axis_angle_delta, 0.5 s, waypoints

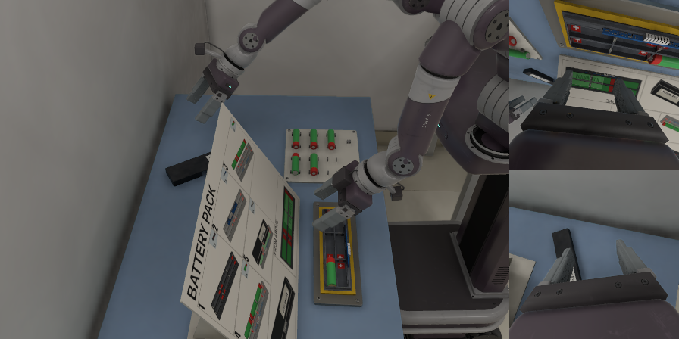R 726 -25 116, 65 23 -73, 34 -94 0, 78. L 438 289 78, 64 -10 -76, 11 99 -3, 76. Camera 543 1000 896, 3 -71 -70, -100 -1 -4

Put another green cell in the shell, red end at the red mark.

right position: 0.0 -0.1 0.0; rotation: 0.78 -0.63 0.01 0.1
left position: 4.0 -19.6 -0.8; rotation: 0.51 -0.39 0.77 3.2
